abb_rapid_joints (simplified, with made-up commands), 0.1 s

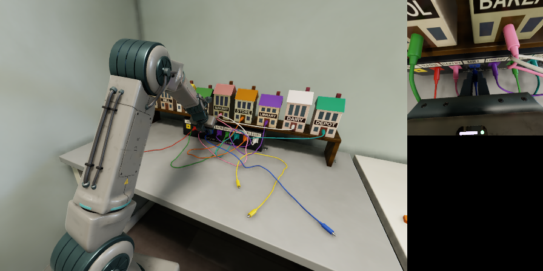R joints 20 23 14 100 -28 20 28, 688 -105 66, 61 -15 -77, -24 -97 0, 10. Torso joints 310. Base. Camera -112 -253 430, 88 19 -43, 21 -98 1
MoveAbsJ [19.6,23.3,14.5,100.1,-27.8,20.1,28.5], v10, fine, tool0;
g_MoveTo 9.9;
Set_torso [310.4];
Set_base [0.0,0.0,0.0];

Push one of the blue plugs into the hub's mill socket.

MoveAbsJ [19.1,24.4,14.0,98.5,-28.1,20.0,28.5], v80, fine, tool0;
g_MoveTo 0.0;
Set_base [0.2,0.0,0.0];
